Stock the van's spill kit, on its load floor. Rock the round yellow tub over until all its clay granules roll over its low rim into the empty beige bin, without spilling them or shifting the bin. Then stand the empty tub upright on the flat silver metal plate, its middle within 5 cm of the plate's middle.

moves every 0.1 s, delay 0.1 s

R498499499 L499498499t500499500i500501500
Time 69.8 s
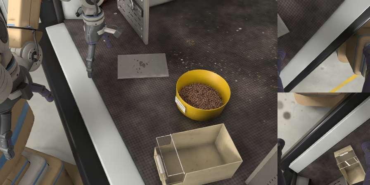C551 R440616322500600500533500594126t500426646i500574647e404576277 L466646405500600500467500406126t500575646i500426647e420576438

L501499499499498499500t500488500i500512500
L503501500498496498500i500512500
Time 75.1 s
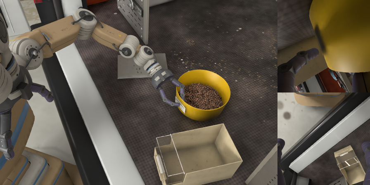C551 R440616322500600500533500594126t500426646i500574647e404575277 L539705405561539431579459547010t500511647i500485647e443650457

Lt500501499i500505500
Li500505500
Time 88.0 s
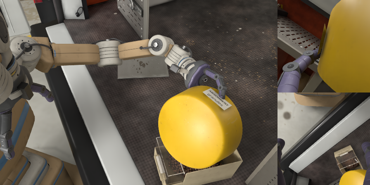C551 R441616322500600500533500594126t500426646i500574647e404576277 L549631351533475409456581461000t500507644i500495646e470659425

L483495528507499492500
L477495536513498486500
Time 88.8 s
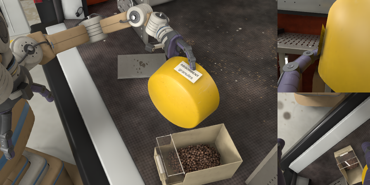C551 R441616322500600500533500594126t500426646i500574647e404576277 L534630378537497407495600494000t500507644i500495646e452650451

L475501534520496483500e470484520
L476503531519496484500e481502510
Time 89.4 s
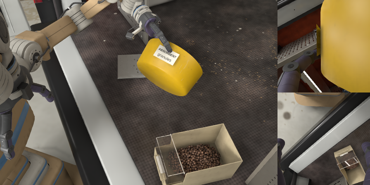C551 R441616322500600500533500594126t500426646i500574647e404575277 L520633401550520416529588538000t500507644i500495646e437647460

L476513536523495485500e478506507
L477515534523495486500e475508506
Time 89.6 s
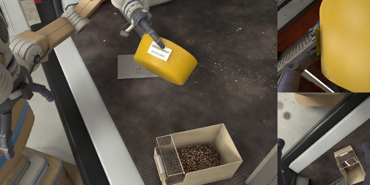C551 R441616322500600500533500594126t500426646i500574647e404575277 L515636409556527421538576553000t500507644i500495646e433650461

L477517533523495486500e471510505
L478519532524494486500e468512504
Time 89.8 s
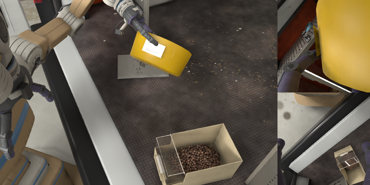C551 R441616322500600500533500594126t500426646i500574647e404576277 L510639416562533429543562566000t500507644i500495646e428651463

L478521531524494486500e462512503
L479524530524494487500e455510502
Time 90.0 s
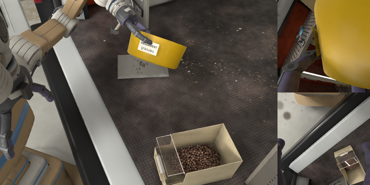C551 R441616322500600500533500594126t500426646i500574647e404575277 L506644423568538438546544577000t500507644i500495646e421654464

L480527529525494487500e450510499
L482529526525495488500e448509495
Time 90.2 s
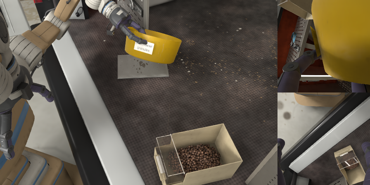C551 R441616322499600500533500594126t500426646i500574647e404575277 L502649430575541448546525585000t500508644i500495646e412657464

L482532523526495488500e451514489
L484533520525495489500e459524482
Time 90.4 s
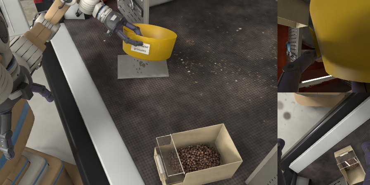C551 R441616322499600500533500594126t500426646i500574647e404576277 L499656436580542458544505590000t500508644i500495646e401659463

L486538517525494489500e465534474
L488542515525494490500
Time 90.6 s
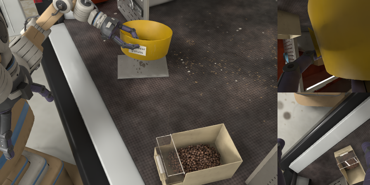C551 R440616322500600500533500594126t500426646i500574647e404576277 L495663441585542469540485590000t500508645i500495646e392663460

L490543511520495492500
L493544507512497496500
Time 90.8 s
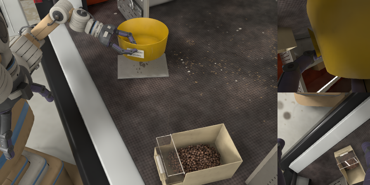C551 R440616322500600500533500594126t500426646i500574647e404576277 L493672444589540480534467588000t500508645i500495646e385671453

L496536503506498498500
L497524501
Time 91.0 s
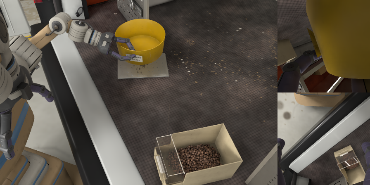C551 R440616322500600500533500594126t500426646i500574647e404576277 L492682446591538486531457585000t500508645i500495646e381679445

L498511500
hold
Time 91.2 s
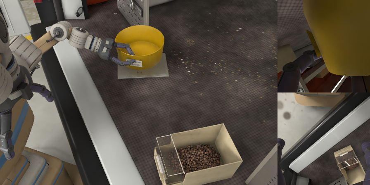C551 R441616322500600500533500594126t500426646i500574647e404576277 L492688447592538488529456585000t500508645i500495646e380683441

hold
hold
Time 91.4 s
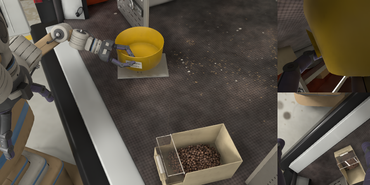C551 R441616322500600500533500594126t500426646i500574647e404576277 L492689447592538488530456585000t500508645i500495646e380683440

L500502499
L502507497
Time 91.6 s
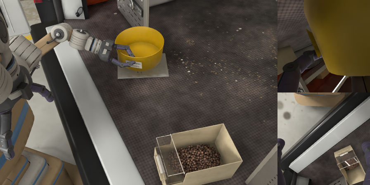C551 R441616322500600500533500594126t500426646i500574647e404576277 L492689447592538488530456585000t500508645i500495646e380683440

L504513494
L505517493
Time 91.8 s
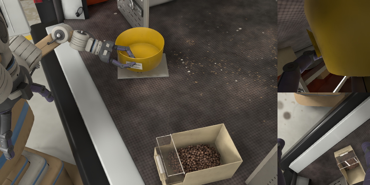C551 R440616322500600500533500594126t500426646i500574647e404576277 L492691446592538488530456585000t500508645i500495646e380684439

L504518494
L502517496
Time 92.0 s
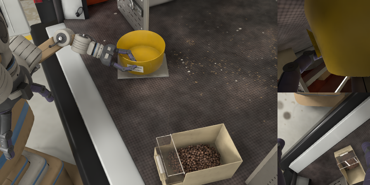C551 R441616322500600500533500594126t500426646i500574647e404576277 L493695445592538488530456585000t500508645i500495646e381686437

L499514498
L498511499
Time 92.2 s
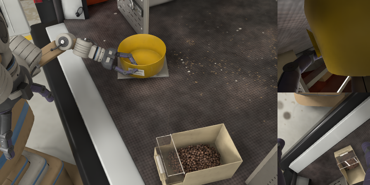C551 R441616322500600500533500594126t500426646i500574647e404576277 L494699444592538488530456585000t500508645i500495646e381688435

L499507500
L499504500501500500500
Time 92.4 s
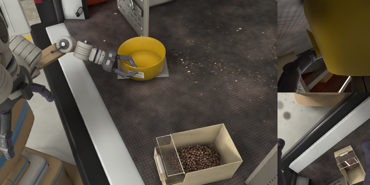C551 R440616322500600500533500594126t500426646i500574647e404576277 L494702444592538488530456585000t500508645i500495646e381689433

hold
hold
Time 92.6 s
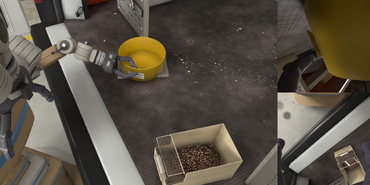C551 R440616322500600500533500594126t500426646i500574647e404576277 L494703444592538488530455584000t500508645i500495646e381690432

L499499500t500479488i500532479
L499498500500500500500t500492497i500512495
L499495500t500501500i500499500
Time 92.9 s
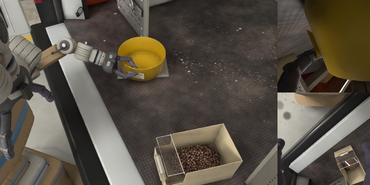C551 R440616322500600500533500594126t500426646i500574647e404576277 L494703444592538488530455584000t500508645i500495646e381690432

L499490500t500503500i500497500
L499481499t500504499i500496499
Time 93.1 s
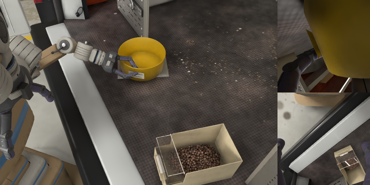C551 R441616322500600500533500594126t500426646i500574647e404576277 L494702444592538488530456585001t500510646i500493646e381690433

L498473499t500518500i500481500
L498465500t500523500i500472499
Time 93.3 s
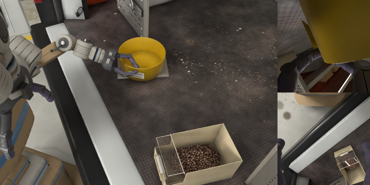C551 R441616322500600500533500594126t500426646i500574647e404576277 L494698444592538488530455584006t500513645i500491646e381688435

L496458501t500517501i500479501e503482523
L490456501i500489500
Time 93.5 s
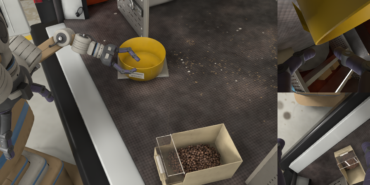C551 R440616322500600500533500594126t500426646i500574647e404576277 L494691444592538488530455584039t500529646i500473646e381685438

L483457501
L476466502
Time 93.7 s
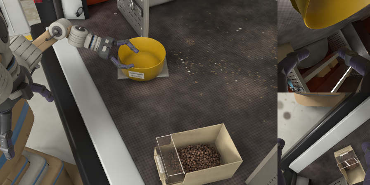C551 R441616322500600500533500594126t500426646i500574647e404576277 L491682444592538488530455584048t500533646i500468646e381681443

L470473503
L474483503
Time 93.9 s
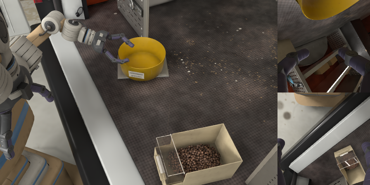C551 R440616322500600500533500594126t500426646i500574647e404576277 L486675445592538488530455584049t500533646i500468646e377676446

L481490502
L491496501
